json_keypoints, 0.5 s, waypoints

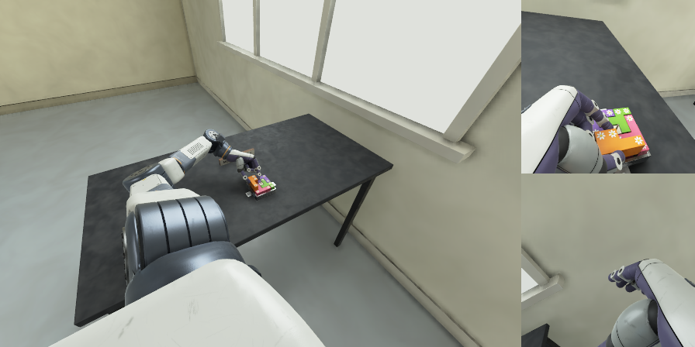R 562 -51 338, 50 74 -44, 84 -54 4, 96, tips 15 -12 123, 21 106 124, 4 106 125, -13 107 122, -28 104 102. L 358 588 55, -2 -75 -66, -100 2 1, 14, tips 15 -26 124, 15 -66 125, 7 -45 63, -10 -42 56, -22 -42 51. Camera 92 72 607, 37 64 -67, 86 -50 0
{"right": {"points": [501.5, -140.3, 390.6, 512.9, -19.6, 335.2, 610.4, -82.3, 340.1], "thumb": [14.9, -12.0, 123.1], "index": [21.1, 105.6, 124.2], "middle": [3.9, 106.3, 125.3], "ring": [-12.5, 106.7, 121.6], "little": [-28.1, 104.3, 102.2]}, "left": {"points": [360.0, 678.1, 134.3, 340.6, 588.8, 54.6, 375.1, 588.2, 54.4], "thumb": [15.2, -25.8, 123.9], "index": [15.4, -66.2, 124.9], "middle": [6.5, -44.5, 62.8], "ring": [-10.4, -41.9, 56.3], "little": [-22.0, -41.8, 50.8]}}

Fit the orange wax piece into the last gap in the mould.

{"right": {"points": [501.4, -140.2, 390.8, 512.9, -19.5, 335.4, 610.3, -82.2, 340.4]}, "left": {"points": [358.5, 678.4, 125.9, 347.8, 588.6, 46.5, 367.9, 588.4, 46.5], "thumb": [16.6, -39.2, 120.5], "index": [17.2, -52.5, 121.2], "middle": [6.5, -44.5, 62.7], "ring": [-9.6, -41.4, 56.9], "little": [-21.6, -41.8, 50.6]}}
